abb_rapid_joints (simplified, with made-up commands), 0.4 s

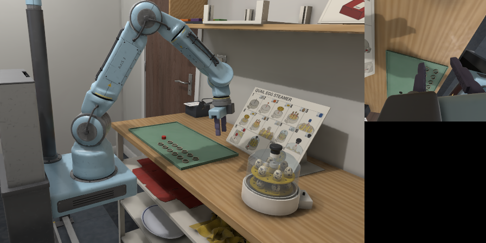R joints 32 22 12 110 -28 50 38, 489 -198 173, 7 -14 -99, -88 -48 1, 46. Torso joints 523. Base. Camera -208 -975 514, 53 80 -30, 84 -54 4
MoveAbsJ [31.5,21.5,11.6,110.4,-28.3,49.9,38.2], v10, fine, tool0;
g_MoveTo 46.4;
Set_torso [522.9];
Set_base [0.0,0.0,0.0];

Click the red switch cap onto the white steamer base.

MoveAbsJ [13.5,20.8,5.9,118.5,-34.2,44.6,73.8], v300, fine, tool0;
g_MoveTo 31.7;
Set_base [0.0,0.1,0.0];
